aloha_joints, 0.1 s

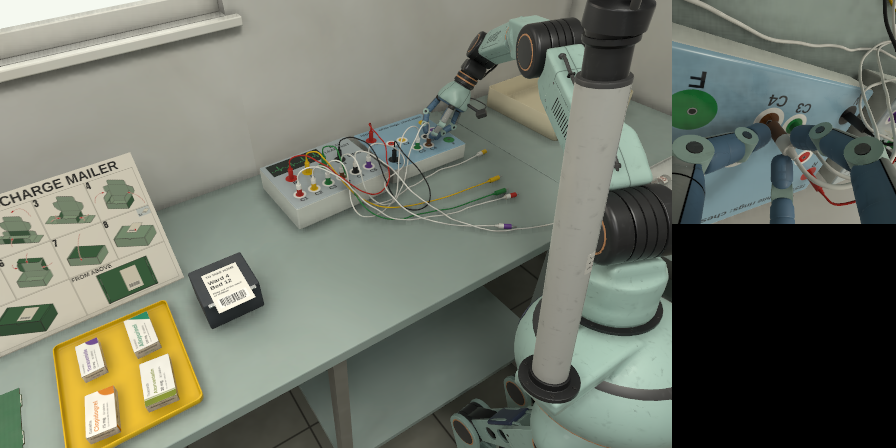R joints 25 52 58 38 77 -117, 601 -133 91, 9 56 -83, 17 81 56, 18, tips 0 -20 147, 14 6 146, -15 6 146. Torso joints 269. Base. Camera -297 667 785, 67 -35 -65, -51 -86 -6
[0.430, 0.902, 1.014, 0.655, 1.339, -2.044, 0.13, 0.000, -0.020, 0.147, 0.014, 0.006, 0.146, -0.015, 0.006, 0.146, 0.269, 0.000, 0.000, 0.000]

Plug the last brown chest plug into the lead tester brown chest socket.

[0.364, 0.827, 1.066, 0.466, 1.239, -1.920, 0.15, 0.000, -0.021, 0.147, 0.017, 0.008, 0.146, -0.017, 0.008, 0.146, 0.269, 0.000, 0.000, 0.000]
